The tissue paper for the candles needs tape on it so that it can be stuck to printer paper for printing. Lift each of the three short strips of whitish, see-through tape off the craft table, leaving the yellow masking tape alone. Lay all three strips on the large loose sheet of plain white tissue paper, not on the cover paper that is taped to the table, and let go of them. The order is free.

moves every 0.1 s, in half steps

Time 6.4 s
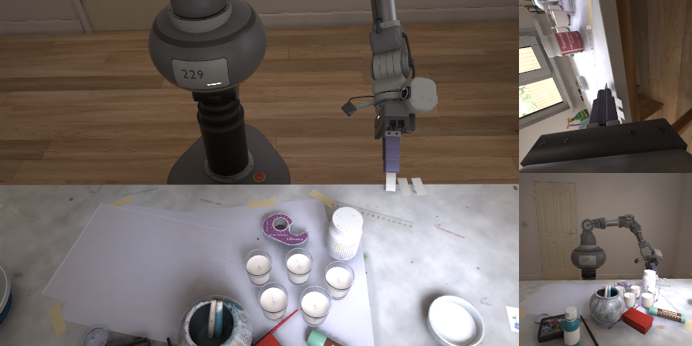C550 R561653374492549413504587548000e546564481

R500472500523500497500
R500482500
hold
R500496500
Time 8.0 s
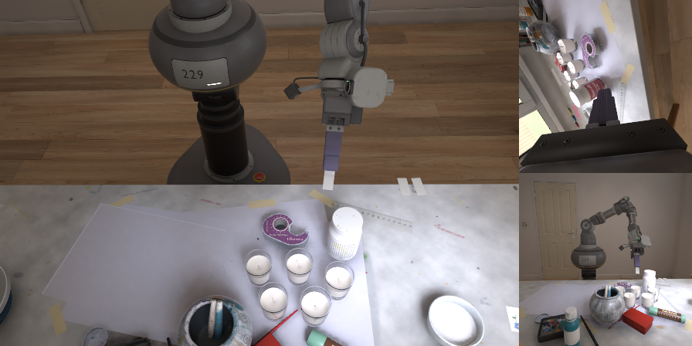C550 R525639364488574434514567573000e532535462

R355480463515508497500
R355484463515508497500e467490442
R353488462513506498500e465498436
R353490462513506498500e462502430
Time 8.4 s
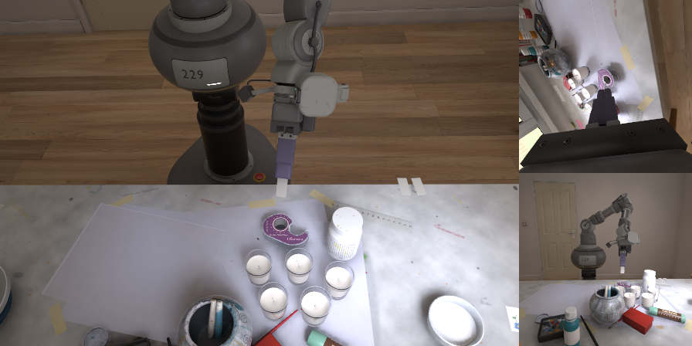C550 R502636358487579441518561577000e527533454

R354494460510504499500e456504424
R355494458510506499500e450508418
R354498457510504499500e443510414
R355500456508504498500e437514413
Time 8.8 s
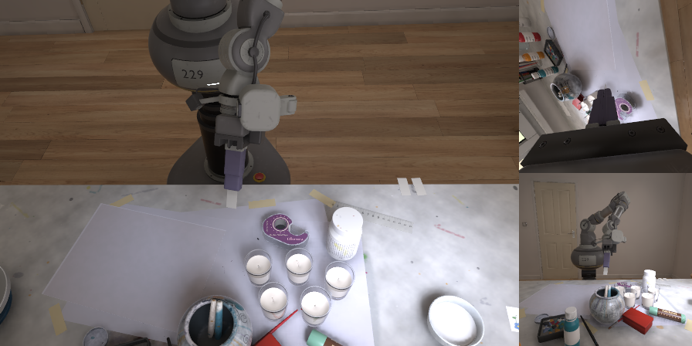C550 R480635352486583446521556580000e520534441

R356504454507504500500e431520412
R358508451505502499500e428526412
R360514450505502499500e424532412
R361518445e418538414
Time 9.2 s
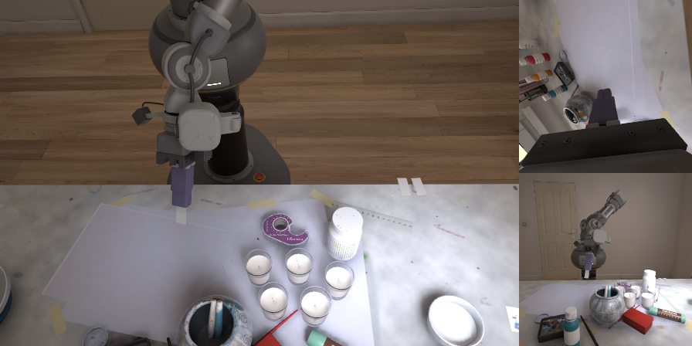C550 R457636344486585449522553582000e509537428

R363522442503502499500e414546416
R364526440e410552420
R367530438e405556425
R371534440e404560431
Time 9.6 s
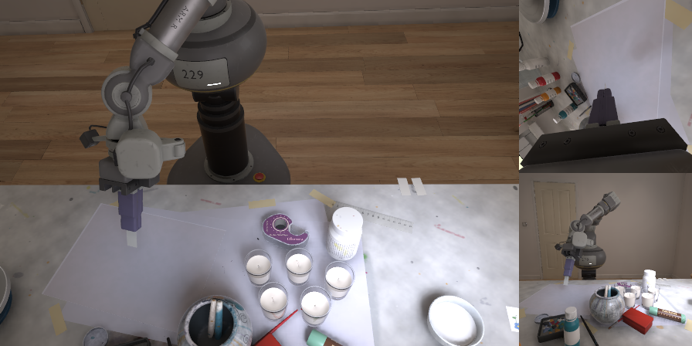C550 R436640335486586451523551583000e495545415

R392546454
R418556474
R458554501500500500500
R486544524503500499500
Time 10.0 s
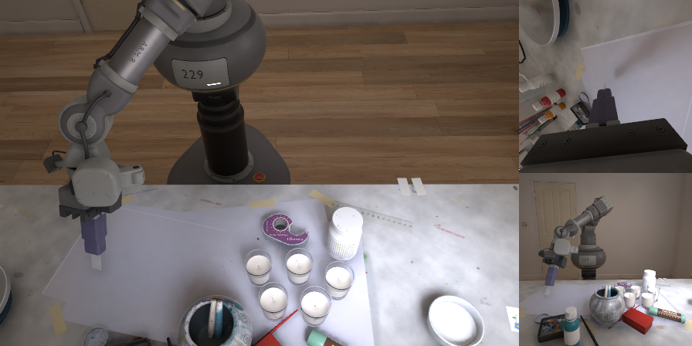C550 R421648330486586451523551583000e483554407

R504532537508500498500
R511526541514500496500
R511524534516500496500
R508524526516500496500
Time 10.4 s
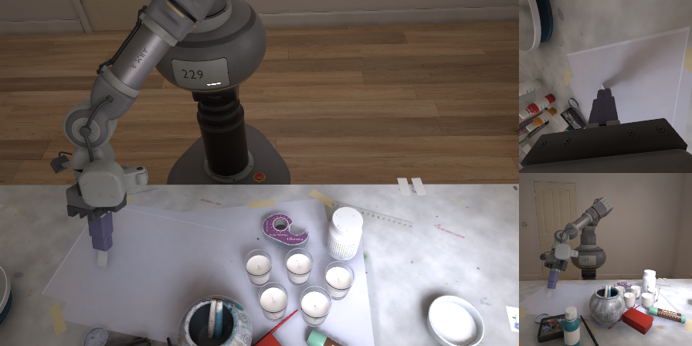C550 R422653335488589456524546585000e483554407

R506524517516500496500
R502522513514500496500
R500516507511500497500
R500510504505500499513
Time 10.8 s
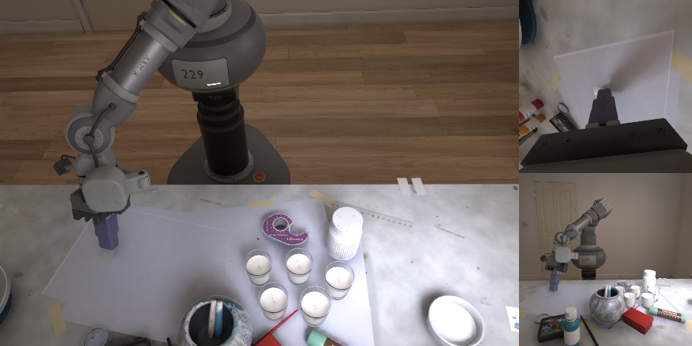C550 R423657338489592463525539589000e482556406

hold
hold
hold
hold
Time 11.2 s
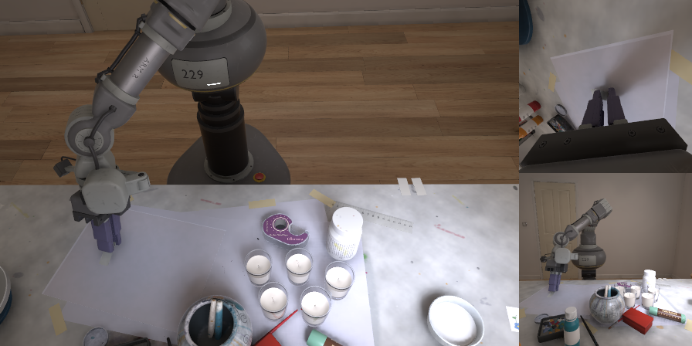C550 R423657338490593464525538589013e482557406

R502498504
R502498508
R503498511
R504500514
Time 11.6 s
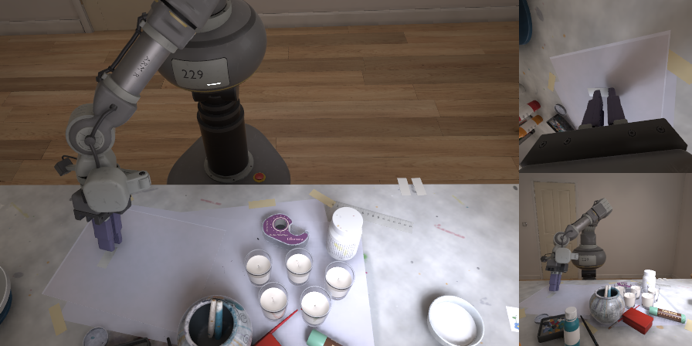C550 R423657339490593464525538589013e483556406

R504500514
R504498516
R506496522
R507494525
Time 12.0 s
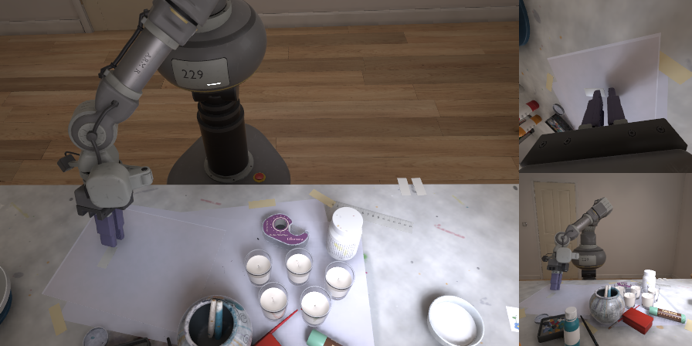C550 R424657341490593464525538589013e483555407

hold
R503496511
hold
hold
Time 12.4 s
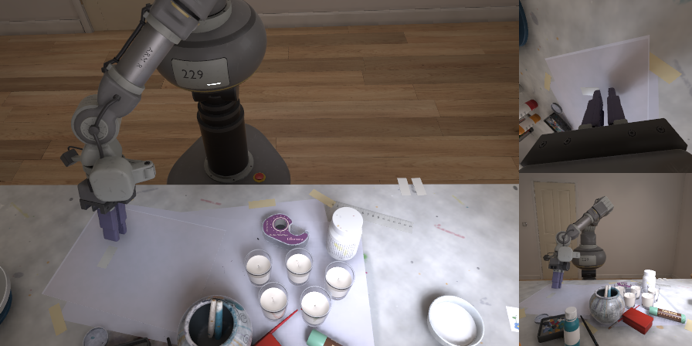C550 R424657343490593464525538589013e484553407

hold
R519490511497500501500e524490511
R543478522495500501505
R575462538489500503500
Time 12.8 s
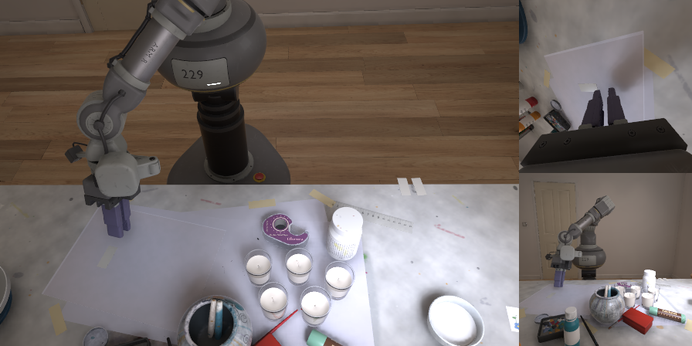C550 R428655345489592462525539589013e487552408

R598452550484500504508e590440563
R616450555481498505500e606442580
R628452558478498506509e617456593
R635464554478494506500e625478600
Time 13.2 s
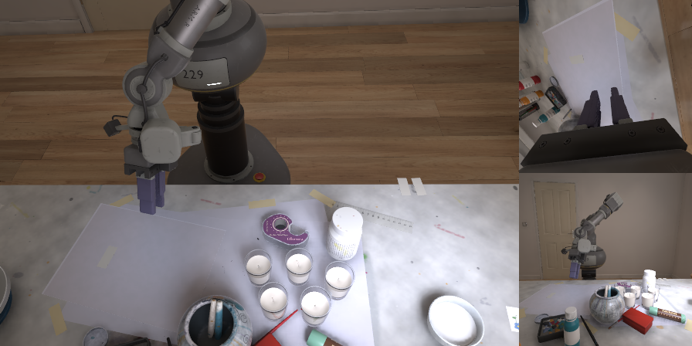C550 R445647353487587452523549584022e502543419

R641476551476492505500e630500607
R644486546475490504500e630524614
R647496541475488504500e628544622
R649500537472488505500
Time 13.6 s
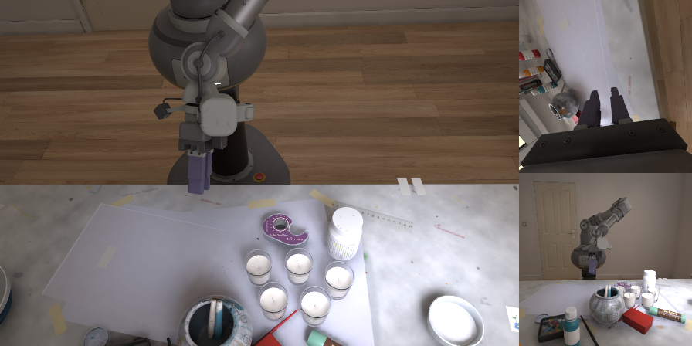C550 R468645360488580441517560578022e522545436

R649502537472486505500
R651502538472486505500
R650502540472486505500
R651502538473486503500e572576656
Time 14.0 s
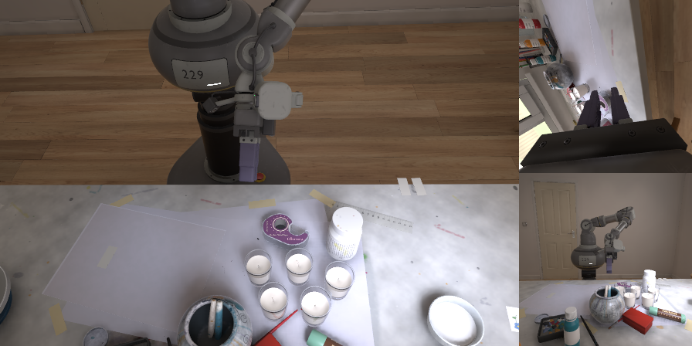C550 R491645366491570429510572569022e539554459

R651504538473486503500e557582657
R649506537473488503500e543582654
R652510537475490504500e528582648
R650514536475490504500
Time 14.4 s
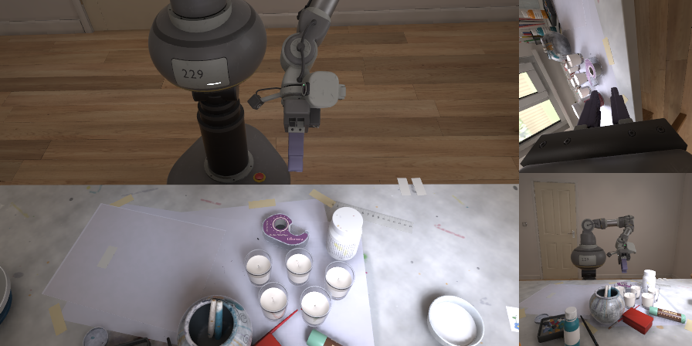C550 R515646372494559419505581559022e547566482

R650518536476492502500
R649520535476492502500
R649524535477494500500
R648528532478496501500
